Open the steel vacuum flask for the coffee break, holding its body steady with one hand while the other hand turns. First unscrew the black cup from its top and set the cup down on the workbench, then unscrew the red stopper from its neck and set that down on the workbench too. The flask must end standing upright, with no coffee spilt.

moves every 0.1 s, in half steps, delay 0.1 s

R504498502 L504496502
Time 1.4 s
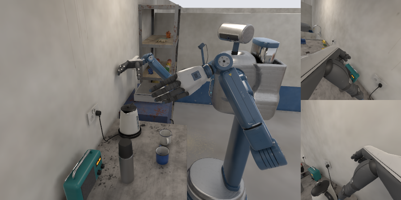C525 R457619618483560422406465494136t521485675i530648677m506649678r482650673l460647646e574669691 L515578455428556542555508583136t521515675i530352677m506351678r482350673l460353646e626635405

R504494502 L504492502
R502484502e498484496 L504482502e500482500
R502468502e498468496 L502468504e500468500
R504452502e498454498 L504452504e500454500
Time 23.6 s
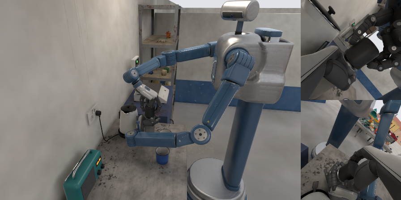C525 R500656539500600498598500481067t516522677i535610678m509611678r486561579l468560571e539584625 L513679548591502542542504409000t524453670i529426673m506436670r483431670l464374655e574657470

R504486506504506500500t500498500i500503500m500504500l501500500 Lt501472491r499500500l505500500
R504490502502522500500t502493500i500506500m500506500r499499502l501499502
R502494500500538500500t505491500i499507500m500507500r499499505l501497507e496502532 Lt503471490i499522491r500499500l497501501
R502498502500562500500t504495500i499504500m500504500r500495507l502496507 Ll497502501
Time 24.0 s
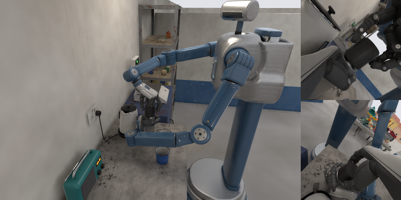C525 R500655539500600500595500468079t518516677i535616678m509617678r486560582l469558574e539584629 L513679548591502542542504409000t524453670i530426673m506436670r483430670l463374655e574657470

R502496504500582500500t503499500m500500499r500498509l501498507 Lt501472491r501503499
R502496506498594500500r500500506l501500505e503518620 Lt499472492i496524490r501504498l506502500
R502494504496596500500t501501500r500501505l501500505
R502494502494590500500r500500503l500500502e510498608
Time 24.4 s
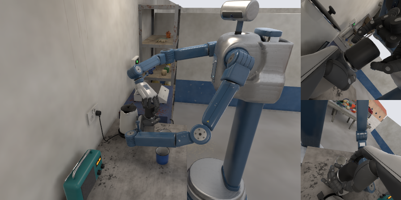C525 R500654539500600502552502415081t521515677i534617678m509617678r486558591l470556583e539585651 L513679548591502542542504409001t523454670i532426674m506436670r484431669l464374655e574657470

R504494500494582500500r500500503l500500502e509480590 Lt500470490i496525488r500501500
R504494500494574502500r500499502e505458572
R504496500496566502500l501500501
R504496502496558502500 Lt501471491i498522491r500502499l503502500
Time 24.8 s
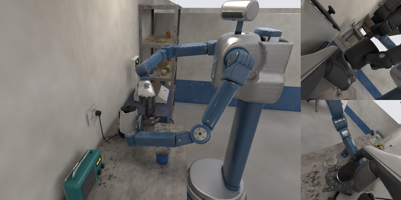C525 R500654539500600501510501400081t521515677i534617678m509617678r486557594l470556584e540576665 L513678548591502542542504409000t522453670i530428672m506436670r484430670l464374655e574657470

R504496502496554500500
R504496504496552502500e501448516 Lt506471490i499521491r500501500l497502501
R504496502498552502500e499456510
R504498502498550502500e503494508 Lt503471491i501522492r500502499e494504504
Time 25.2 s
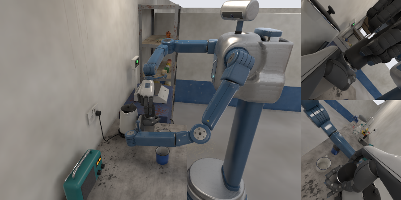C525 R500654539500600500472500404081t521515677i534617678m509617678r486557594l470556584e540566670 L513678548591502541541505409000t524452670i525427673m506436670r484431670l462376656e574657470

R504500502500550500500e503538508 Lt501472491i503519493r500503499
R502496502500550502500e505562508 Lt503471491i504521493r500501500e495494508
R504500502500554502500e506586500 Lt501472491i504521492r500501500
R504500500500566502500e509610485 Lt499472491i500524490r499500500l506500499
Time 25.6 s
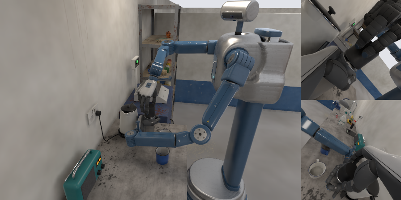C525 R500654539501600500436500424081t521515677i534617678m509617678r486557594l470556584e541576672 L513679548591502542542504409001t524453670i531425674m506436670r483431670l462376656e574657470

R504500502500580502500e505598464 Li496527487r500503499
R504498502500590502500 Lt501472491i499524489l499501500
R504498500502596502500 Lt505471491i502522491r500498501
R504500498504596500500e487520401 Lt502472491r501500500
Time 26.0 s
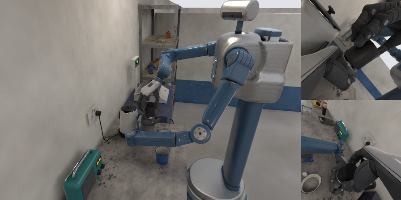C525 R500654539501600498405500469081t521515677i534617678m509617678r486557594l470556584e542591663 L513678548591502542542504409000t523452670i528427673m506436670r483431670l462377656e574657470

R504498498504596500500 Lr501503499l499501500
R502498500506596500500t500502500i500498500m500498501e491506384 Li503520493r501504498l500501500
R504500500506602500500t500506500i500494500m500494501e497508376
R504498500506602500500t500509500i500491500m500491500e503508375 Li501522491r500501499l500501500
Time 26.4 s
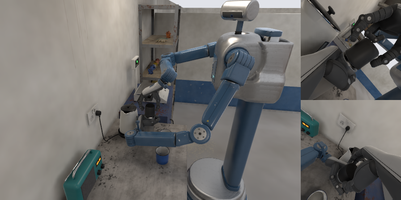C525 R499654539500600497407501537076t521517677i534615678m509615678r486557594l470556584e540594643 L513679548591502542542504409001t523453670i530425674m506436670r484432670l461378656e574657470

R508500499506590500500t500511500i500490500m500494500e502488392 Lt500472492i497525489l506501500
R506496502506568500500t501498500i500495500m500494500e498458418 Lt499472491i494527487l507501499
R502496506504538500500t502501500m500498500e496460452
Rt504524496i498487498m499488497r500501497l500500498 Lt502471491i496523490l496500500
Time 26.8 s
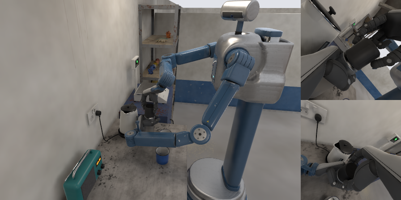C525 R500654539499600499436501577067t521520677i534607678m509608679r486557594l470556584e540590628 L513678548591502542541504409000t521453670i529428673m506436670r484431669l466379655e574657470

Rt504547488i497477495m499478493r500500496l500500496 Lt507470491i499521492r499500500l495501501
Rt506557482i497472493m499472490r500500496l501501496 Lt504471491r500501499
Rt505553483i497474493m499474490r500500496l501501496 Li498523490r500502499
Rt504551485i497473493m499472491r500500496l501501497 Lt500471491i497525488l506500499
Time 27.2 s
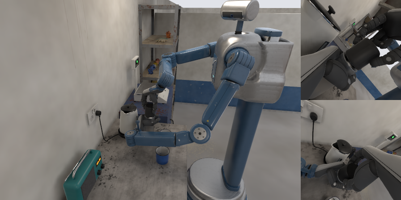C525 R500654539500600500436500577060t521524676i533605678m509607678r486557588l470557579e540590627 L513678548591502541541504409001t522453670i530426674m506436670r484431669l461380656e574657470

Rt503544488i498476495m499476493r500501496l500501497
Rt503537491i498480496m500480494r500501496l500501497 Li499522491r500501500
Rt502530494i499484497m500483496r499501496l500501497 Lt507470490i500520492r500499501l496501501
R502498502502486500500t501523496i499488498m500487497r499501496l500501497
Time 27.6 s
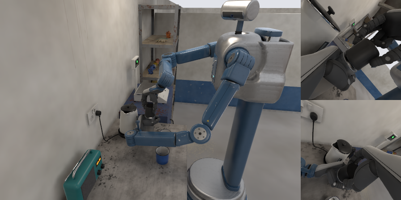C525 R500654539500600499436501577061t521523677i534605678m509607678r486558584l470558576e540590627 L513678548591502542542504409000t522453670i531427673m506436670r483431670l464380655e574657470

R502498502502466500500t500515498i499492499m500491498r499501496l500501497 Lt503471491i497523490r500503499
R504496504500442500500t498511499i499494499m500494499r500501496l500501497e490474555 Lt499472491i493525488l507500499
R504496504498424500500t498514498i499493499m500492498r500502498
R506498504498410500500t500523496i499489498m500488497r500503500l501500500 Lt502472492i498522491r501504498l498500500
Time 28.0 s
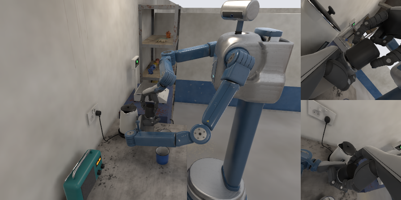C525 R500654539500600501413500550063t521522677i534605678m509607678r486559579l469559572e538585636 L513678548591502542542504409000t522453670i530428672m506436670r483432669l465380655e574657470

R504496504498404500500t501534493i498484497m499483495e502504604 Lt506471491r500501500
R504496504498402500500t501537492i498482496m499482495 Lt503471491r500502499
R504496502498402500500t501536492
R504496502496404500500t501535493i498483497r499500499e511484599
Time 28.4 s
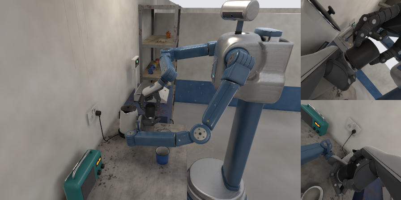C525 R500654539500600502403501477061t521523677i534604678m509606678r486561580l469559573e539583656 L513678548591502542542504409001t522453670i529426674m506436670r483432669l461380656e574657470

R504496504496408500500t501534493m500483495
R504496506496414500500e511480569
R502498506496422498500t501532494i498485497m500484496
R502498504496430498500t501530494l500500499
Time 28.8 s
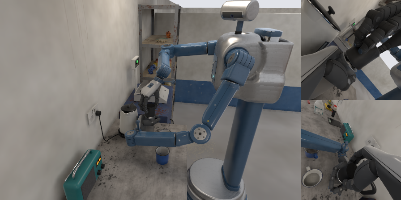C525 R501654539500600502427501431061t521523677i534604678m509606678r485561580l469559573e541578669 L513678548591502542542504409001t522453670i529426674m506436670r483432669l461380656e574657470

R500498504496436498500t500529495i498486497m500485496
R502498504496440500500t500528495
R502496504496442500500m500486496
R500496504496444498500
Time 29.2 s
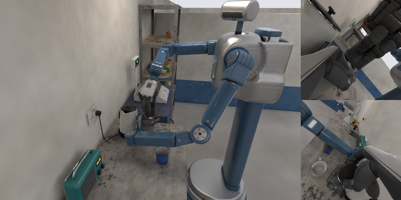C525 R501654539500600502468502405061t521523677i534605678m509607678r485561579l468559572e541577672 L513678548591502542542503409001t522453670i529426674m506436670r483432669l461380656e574657470

R500496504496444498500
R500496502496442498500e498532478
R502494502496440500500e496524470
R502494502496436498500 Lt501471491l500501500
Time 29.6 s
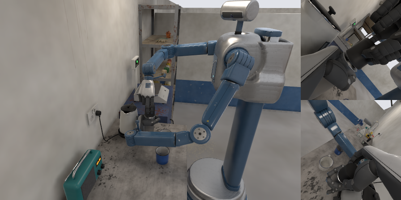C525 R501654539500600502502502400061t521523677i534605678m509607678r485561579l468559572e541580668 L513678548591502542542503409001t523453670i529426674m506436670r483433669l461380656e574656469

R502492502496430498500
R502492502498422498500t500529495m499485496e492536422
R502494502500416498500e488518399
R502494502500410498500
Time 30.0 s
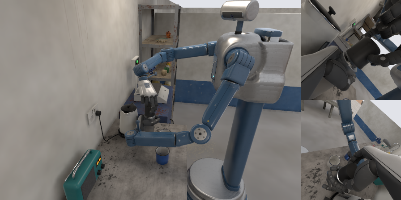C525 R501653539499600500553500415061t520523677i534604678m509607678r485561579l468559572e539586655 L513678548591502542542504409001t522453670i529426674m506436670r483432669l461381656e574657469

R502494502500406498500
R502492500502406500500e498482360
R504492500504416500500e502472367
R504492500504432500500t502528495e508476389
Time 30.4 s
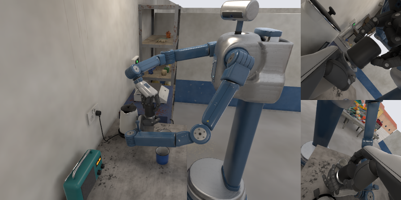C525 R500652539500600499595500468061t520523677i534604678m509607679r485561579l468559572e538584633 L513678548591502542542504409001t522453670i529426674m506436670r483432669l461381656e574657470

R504494502502460500500
R504496502
hold
R504496502502500500500
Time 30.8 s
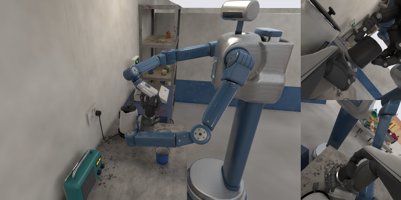C525 R500652539500600499598500479061t520523677i534604678m509607679r485561579l468559572e539582626 L513678548591502542542504409001t522453670i529426674m506436670r483432669l461381656e574657470

hold
R504484500500502500500 L506502502
R504462502500506500500
R502440504500512500500
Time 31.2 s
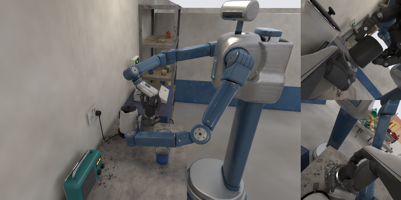C525 R501647539500600500597500476061t520523677i534604678m509607679r485561579l468559572e539581627 L513678548591502542542505409001t521453670i529426674m506436670r483432669l461381656e574657470

R502426504500514500500e494466506
R511432509498520500500e494474533
R525446518498528500500e492484559
R542470531498536498500e495500589 Lt501472492i499524490
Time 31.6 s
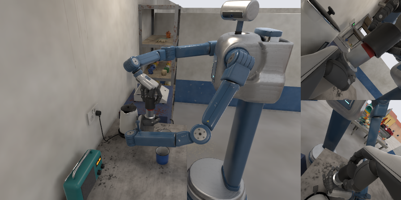C525 R502636541499600500593501464061t520523677i534604678m509607678r485561579l468559572e537575636 L513678548591503542542504409001t521453670i529426674m506436670r483432669l461381656e574657470

R553486538498538498500e502512604
R559500544498540498500e508522612 Lr501502500l504501500
R561504544498542498500e514522611 Lt501471491i498525488
R563504543498542496500e518518605
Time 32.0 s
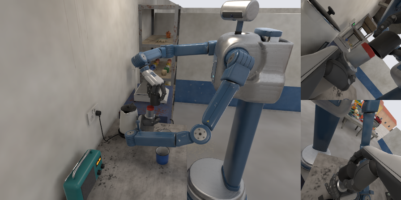C525 R514635549499600501577501437061t520523677i534604678m509607678r485561579l468559572e538577658 L513678548591503542542504409000t521454670i529427673m506436670r484431670l464381656e574657470

R563504541498542496500e521512601 Li498524489l500499500
R559506542498540498500 Li499521491l499499500
R559508542498540498500
R555518538498540498500
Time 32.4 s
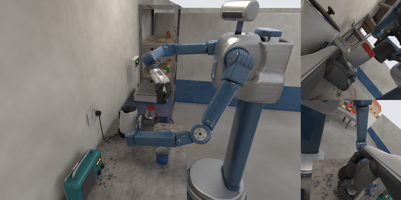C525 R525636556499600501559501419061t520523677i534604678m509607678r485561579l468559572e543577679 L513678548591503542542504409000t521454670i529428673m506436670r484431670l463380656e574657470

R549534535498542498500
R540550529498542498500
R534556524498540498500e531516562
R532560520498540500500
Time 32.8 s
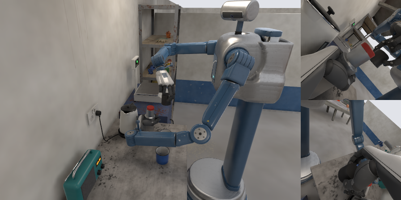C525 R533647562500600501530500405061t520523677i534604678m509607678r485561579l468559572e550579693 L513678548591503542542504409000t521454670i529428673m506436670r484431670l463380656e574657470

R527562518498540500500
R521564514498540500500
R513566509498540500500 Lt503472491i499521492r500504498l499500500
R506566504498540502500
